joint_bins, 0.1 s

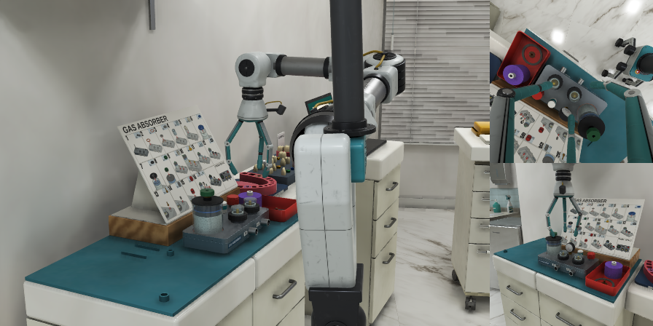R joints 61 115 -58 95 -77 90 84, 282 -638 204, 0 -1 -100, 18 98 -1, 88, tips 0 -51 200, 44 25 199, -43 25 200. Torso joints 321. Base. Camera -52 1101 665, 19 -95 -24, -98 -20 -1

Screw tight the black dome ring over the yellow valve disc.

128 131 131 134 131 130 137 131 128 128 128 128 128 128 128 128 128 128 128 128 128
